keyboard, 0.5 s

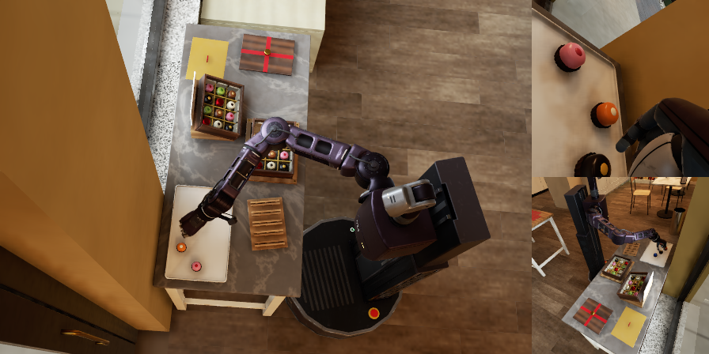R -109 1818 467, -23 96 18, -69 -3 -72, 21, tips 12 16 104, 12 63 105, 5 36 62, -8 34 56, -18 33 49. Base. Camera 2683, 7 94 34, 100 -8 0

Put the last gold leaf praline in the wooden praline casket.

> d1 f13 w1 x10 thumb 1 6 -1 index 1 -7 -1 ring 0 0 -1
